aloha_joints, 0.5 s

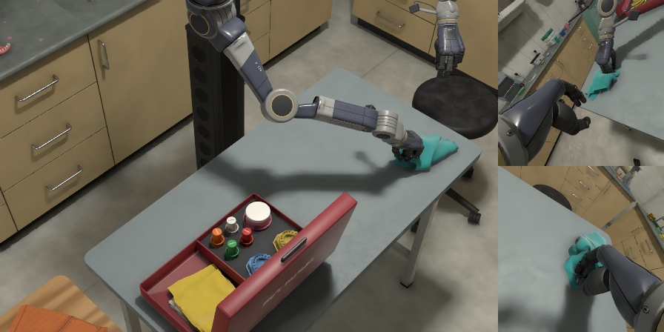R joints -7 53 -60 36 73 -46 -48, 560 106 813, 0 0 -100, 31 95 0, 0, tips 16 43 120, 23 57 123, 6 59 123, -10 40 60, -21 39 55. L joints 77 59 -75 81 91 -68 -52, 506 350 972, 10 -10 -99, -70 70 -14, 30, tips 15 -24 124, 24 -69 126, 7 -69 126, -10 -40 66, -21 -39 60. Torso joints 653. Base. Camera 1168 -1267 2353, -45 50 -74, 74 67 0
[1.346, 1.023, -1.314, 1.411, 1.583, -1.180, -0.914, 0.31, 0.015, -0.024, 0.124, 0.024, -0.069, 0.126, 0.007, -0.069, 0.126, -0.010, -0.040, 0.066, -0.021, -0.039, 0.060, -0.114, 0.924, -1.051, 0.624, 1.276, -0.807, -0.833, 0.00, 0.016, 0.043, 0.120, 0.023, 0.057, 0.123, 0.006, 0.059, 0.123, -0.010, 0.040, 0.060, -0.021, 0.039, 0.055, 0.653, 0.000, 0.000, 0.000]

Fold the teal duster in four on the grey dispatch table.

[1.345, 1.023, -1.314, 1.410, 1.583, -1.180, -0.914, 0.31, 0.015, -0.025, 0.124, 0.023, -0.069, 0.125, 0.007, -0.069, 0.126, -0.010, -0.041, 0.066, -0.021, -0.039, 0.060, -0.115, 0.924, -1.051, 0.621, 1.277, -0.807, -0.835, 0.00, 0.017, 0.053, 0.117, 0.022, 0.051, 0.122, 0.006, 0.051, 0.121, -0.010, 0.041, 0.057, -0.021, 0.041, 0.052, 0.653, 0.000, 0.000, 0.000]
